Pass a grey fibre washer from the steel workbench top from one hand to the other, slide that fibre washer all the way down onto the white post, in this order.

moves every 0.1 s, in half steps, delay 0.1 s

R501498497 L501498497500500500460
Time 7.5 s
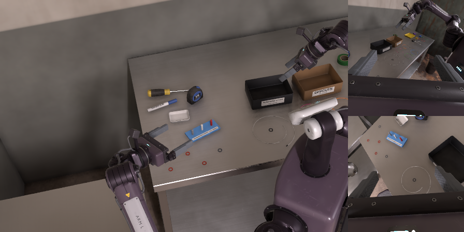C547 R580824600432573504535528589110e670787534 L482794505576513564565482426110e470810397

L503504501498498501460
L506512506497496502460
L512526516493492504500
L520540528488486507500
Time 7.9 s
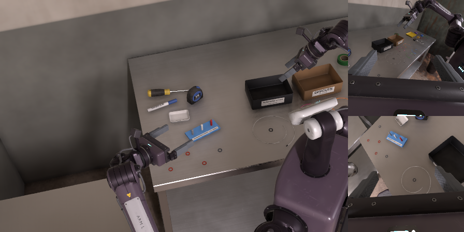C547 R580824600432573504535528589110e670787534 L483796507575515565567482428109e470811397

L525554539485482510460
L530566547481478512460
L531574554480474513461
L531574554480474513500
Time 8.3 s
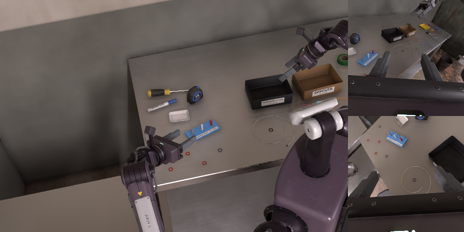C547 R580824600432573504535528589110e670787534 L489809517563529572578479441051e471815398

L530574552480474513500
L531574554478474514500
L531576554478476514500
L531574554478476514500
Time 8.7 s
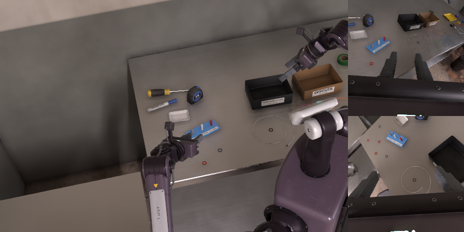C547 R580824600432573504535528589110e670787534 L495826530545546576589479461034e470818404

L530574552478474514500
L530574552480474513500
L531576554480474513500
L530576555478474514500
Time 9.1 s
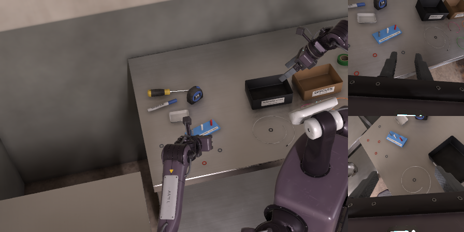C547 R580824600432573504535528589110e670787534 L502843542526562574597482481034e471819418

L529574553478474514500
L530574552479476516500
L530574552481476514500
L529576550480476513500
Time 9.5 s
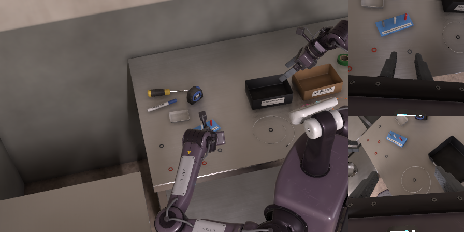C547 R580824601432573504535528589110e670787534 L508860555505575566600491502034e476818438

L527576547483480511500
L524574542486484509500
L519572533492490505500
L516566525
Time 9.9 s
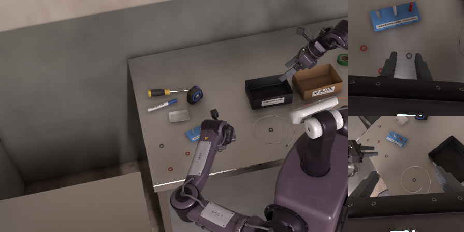C547 R580824601432573504535528589110e670787534 L514876565491583556599499516034e487819457

L512552516
L506534510
L505518504
hold
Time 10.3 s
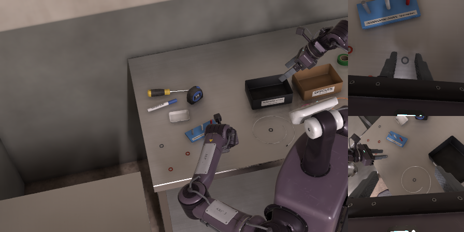C547 R580824600432573504535528589110e670787534 L516887569491583555599500517034e492823461

hold
hold
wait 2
L501496494
hold
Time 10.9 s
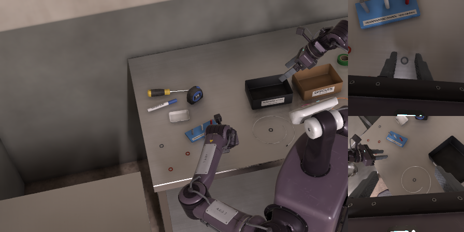C547 R580824600432573504535528589110e670787534 L516887569491583555599500517034e493823461

hold
L499500498500498500493
L500506500
L500512500
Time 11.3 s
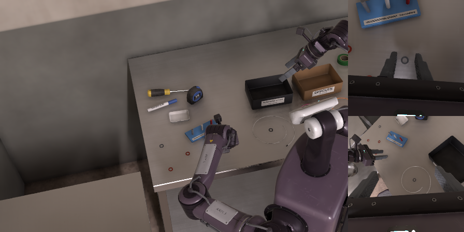C547 R580824600432573504535528589110e670787534 L516887569490583555598500518034e492823461

L498518501
L497522502
L498518501
L502512499
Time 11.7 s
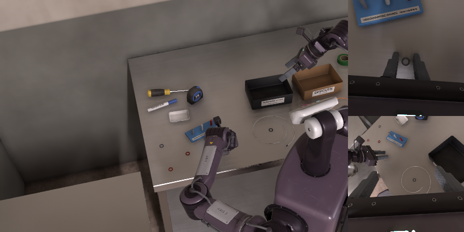C547 R580824601432573504535528589110e670787534 L515892570490583555598500518027e493825462

L502506496
L501504497
hold
hold
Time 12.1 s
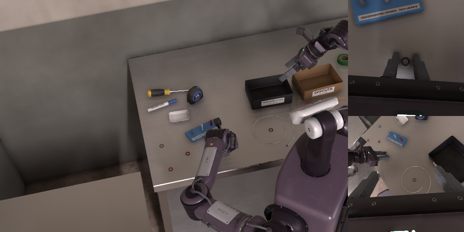C547 R580824600432573504535528589110e670787534 L516893570490583555598500518027e494825462

L501502497498500501500
hold
hold
L501502497500500500496
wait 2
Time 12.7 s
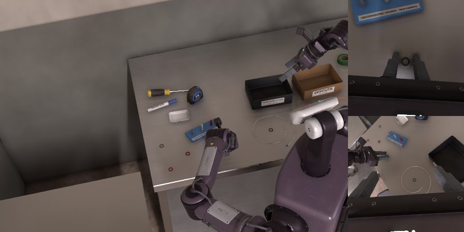C547 R580824600432573504535528589110e670787534 L516893570490583555598500518027e494825462

hold
hold
L498502497500500500496
hold
